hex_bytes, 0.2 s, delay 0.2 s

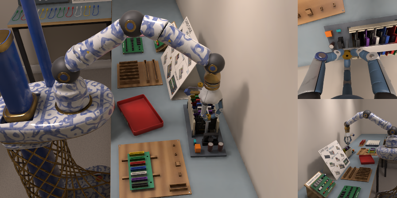R 216 859 950, 0 100 0, 61 0 79, 19, tips 0 -18 146, 15 9 145, -16 9 145. Base. Camera 1003, -2 63 78, 100 3 0

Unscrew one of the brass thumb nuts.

80580880581380630BF70800800800800800800800800800800800800
